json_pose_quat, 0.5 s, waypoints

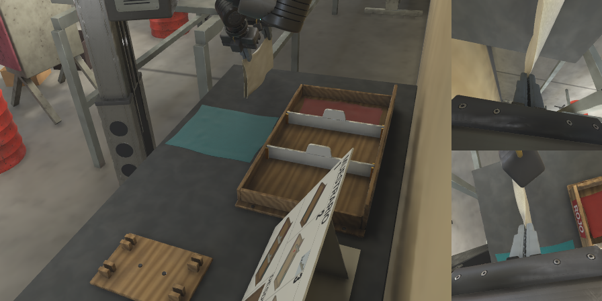R 327 -15 171, 20 44 -88, 91 -40 0, 2. L 403 158 170, 20 43 -88, -91 41 0, 2. Base. Camera 336 -1306 734, -7 81 -58, 100 3 -7
{"right": {"position": [0.327, -0.015, 0.171], "rotation": [0.135, -0.812, -0.529, -0.209], "gripper": 0.002}, "left": {"position": [0.403, 0.158, 0.170], "rotation": [0.204, -0.527, 0.815, 0.129], "gripper": 0.002}, "base": [0.000, 0.000, 0.000]}

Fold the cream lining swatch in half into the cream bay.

{"right": {"position": [0.330, -0.017, 0.188], "rotation": [0.132, -0.813, -0.530, -0.202], "gripper": 0.000}, "left": {"position": [0.405, 0.157, 0.188], "rotation": [0.201, -0.529, 0.814, 0.132]}, "base": [0.000, 0.000, 0.001]}
